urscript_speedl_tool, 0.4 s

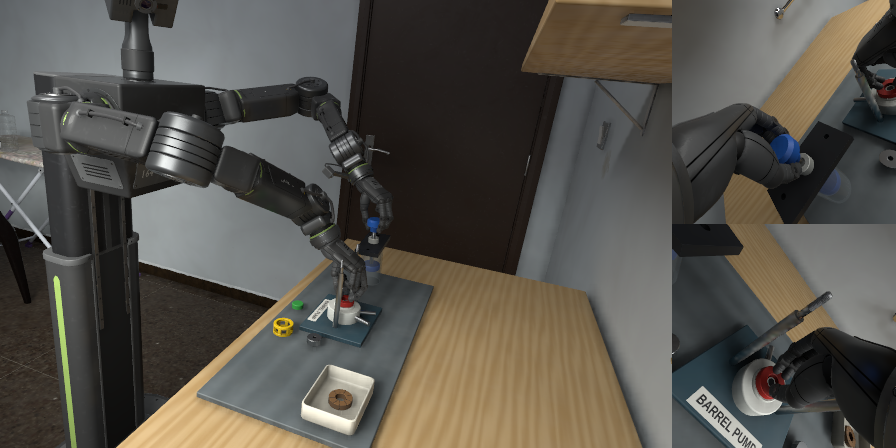R 64 431 842, -1 100 -9, 98 -1 -22, 11, tips 11 27 104, 19 50 105, 5 52 105, -8 34 56, -18 33 50. L 127 339 1021, 10 99 -8, -76 13 64, 18, tips 13 -22 104, 20 -56 105, 5 -51 104, -8 -36 47, -18 -35 42. Base. Camera 503, 3 32 95, 100 -10 0

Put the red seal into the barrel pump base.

speedl(in_tool([-0.001, 0.001, 0.005, 0.00, 0.00, 0.00]), a=5) # right
rq_move(218) # right
set_thumb([0.002, 0.004, -0.002]) # right
set_index([0.002, -0.001, 0.001]) # right
set_middle([0.000, 0.000, 0.000]) # right
set_ring([0.000, 0.000, 0.000]) # right
set_little([0.000, 0.000, 0.000]) # right
speedl(in_tool([0.001, 0.000, 0.000, 0.00, 0.00, 0.00]), a=5) # left
rq_move(246) # left
set_thumb([-0.002, 0.002, -0.001]) # left
set_index([0.000, 0.000, 0.000]) # left
set_middle([0.000, 0.000, 0.000]) # left
set_ring([0.000, 0.000, 0.000]) # left
set_little([0.000, 0.000, 0.000]) # left
set_base([0.000, 0.000, 0.000])
